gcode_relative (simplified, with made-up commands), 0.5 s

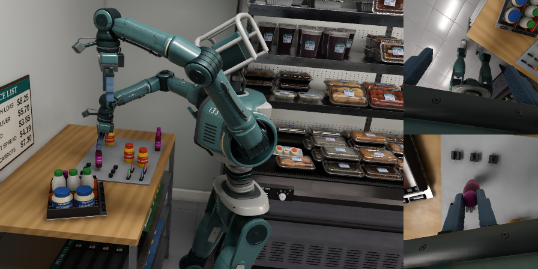R 481 -404 130, 20 0 -98, -2 -100 0, 19. L 480 123 520, 0 0 -100, 0 -100 0, 110. Base. Camera 573 1339 850, -29 -89 -35, -96 28 7

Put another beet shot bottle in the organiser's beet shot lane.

T1 G91 G1 X42.8 Y93.4 Z27.5 A0.0 B0.0 C0.0 S13.5
